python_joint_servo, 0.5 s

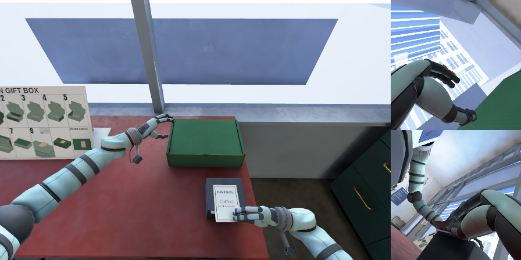R joints 0 33 -21 94 -61 86 44, 306 -121 881, 8 95 -31, 3 31 95, 0, tips 13 37 103, 18 44 105, 3 45 105. L joints 41 40 -40 77 -27 26 72, 604 101 949, 45 -68 -57, -43 40 -81, 52, tips 13 -7 104, 18 -71 105, 4 -72 105. Torso joints 277. Base. Head 0 39. Camera 125 0 1408, 72 0 -70, 0 -100 0
right.servo_j([-0.006, 0.579, -0.359, 1.637, -1.057, 1.492, 0.766])
right.gripper.move(0.000)
right.move_thumb(0.013, 0.037, 0.103)
right.move_index(0.018, 0.044, 0.105)
right.move_middle(0.003, 0.045, 0.105)
left.servo_j([0.708, 0.693, -0.698, 1.337, -0.468, 0.453, 1.254])
left.gripper.move(0.052)
left.move_thumb(0.013, -0.007, 0.104)
left.move_index(0.018, -0.071, 0.105)
left.move_middle(0.004, -0.072, 0.105)
torso.move(0.277)
base.move(0.000, 0.000, 0.000)
head.move(-0.001, 0.681)

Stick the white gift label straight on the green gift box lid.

right.servo_j([-0.008, 0.591, -0.342, 1.690, -1.044, 1.455, 0.822])
right.move_thumb(0.015, 0.051, 0.097)
right.move_index(0.017, 0.034, 0.101)
right.move_middle(0.004, 0.038, 0.101)
head.move(0.000, 0.680)
